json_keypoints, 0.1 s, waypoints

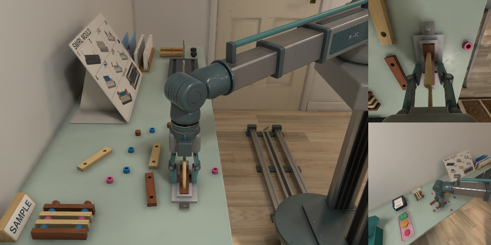R 645 444 27, 0 0 -100, -100 0 0, 37. Camera 649 1088 554, 0 -86 -50, -100 0 1
{"arm": {"points": [645.0, 444.2, 146.6, 673.6, 444.1, 26.7, 616.8, 444.2, 26.6]}}

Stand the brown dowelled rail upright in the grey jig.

{"arm": {"points": [644.8, 444.1, 172.7, 673.4, 444.0, 52.8, 616.7, 443.8, 52.7]}}
